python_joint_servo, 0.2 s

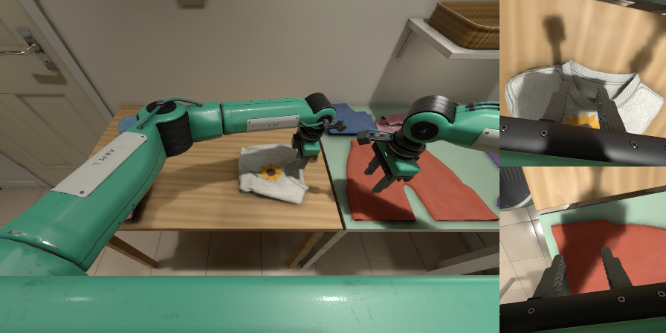R joints 114 71 -123 127 90 -77 -36, 436 -342 133, -1 2 -100, 100 -1 -1, 49. L joints 79 -8 -92 69 -101 86 -13, 564 -177 57, 1 1 -100, -100 0 -1, 36. Torso joints 578. Base. Head 0 53. Camera 129 -3 601, 60 0 -80, 0 -100 0
right.servo_j([1.983, 1.246, -2.148, 2.225, 1.579, -1.337, -0.626])
right.gripper.move(0.049)
left.servo_j([1.374, -0.132, -1.606, 1.202, -1.765, 1.498, -0.229])
left.gripper.move(0.036)
torso.move(0.578)
base.move(0.000, 0.000, 0.000)
head.move(-0.001, 0.921)

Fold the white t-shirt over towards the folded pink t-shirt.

right.servo_j([1.989, 1.294, -2.143, 2.205, 1.576, -1.362, -0.688])
left.servo_j([1.356, -0.130, -1.622, 1.249, -1.778, 1.489, -0.180])
head.move(-0.003, 0.921)
